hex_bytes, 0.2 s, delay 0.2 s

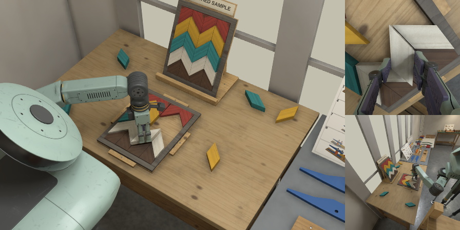R -149 1271 1060, 0 100 0, 18 0 -98, 41. Base. Camera 2177, -3 74 67, 100 3 0

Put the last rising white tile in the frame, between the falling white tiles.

80580183E800800800B23800800800
